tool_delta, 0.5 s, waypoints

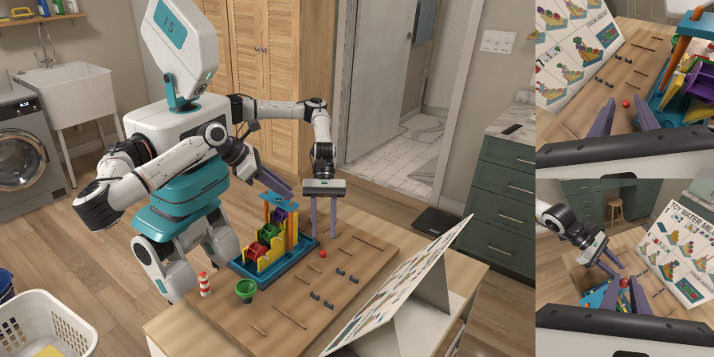R 35 569 893, 71 70 8, 12 0 -99, 21. L 144 740 921, -6 71 -70, -100 0 8, 42. Camera 832, -2 51 86, 100 3 0

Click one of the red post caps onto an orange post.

R495500517500500500490 L500500500
